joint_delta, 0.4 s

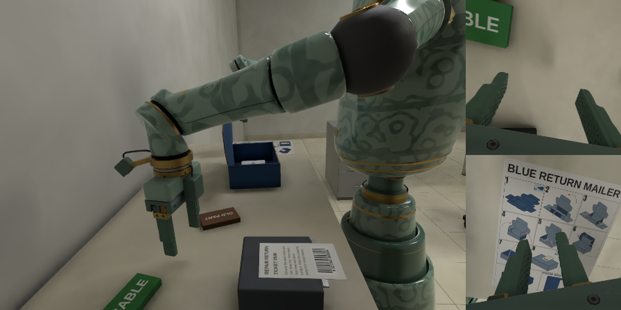R joints 66 47 -62 99 113 -122 59, 485 -265 138, 0 0 -100, 49 -87 0, 28. L joints 68 67 -77 82 108 -91 35, 468 471 71, 0 0 -100, -13 -99 0, 75. Torso joints 358. Base. Camera 270 866 349, 22 -93 -30, -97 -21 -7

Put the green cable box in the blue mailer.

R500501500501500500500500 L503433532262514499319500 B500500500
